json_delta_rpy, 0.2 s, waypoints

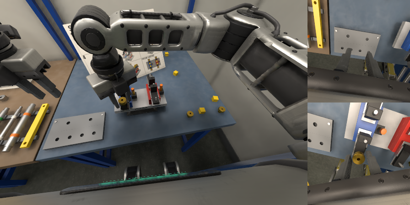R 334 77 137, 0 1 -100, 55 -84 0, 35. L 344 284 187, 0 0 -100, 2 -100 0, 36. Base. Head -6 54. Camera 112 -7 424, 58 -6 -81, -10 -100 0

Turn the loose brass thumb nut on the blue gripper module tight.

{"right": {"position": {"x": 0.0, "y": 0.0, "z": -0.1}, "rotation": {"roll": -0.5, "pitch": 0.2, "yaw": 28.0}}, "head": {"pan": 0.0, "tilt": -0.2}}
